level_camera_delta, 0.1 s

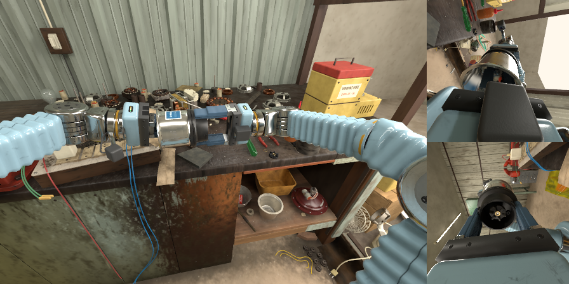R -33 226 386, -98 -2 -19, -4 99 12, 70. L -76 222 384, 95 18 24, 25 -93 -27, 21. Camera 416, 0 57 82, 100 0 0

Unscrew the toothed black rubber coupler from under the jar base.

R490499496500499499490 L515500500500500501497
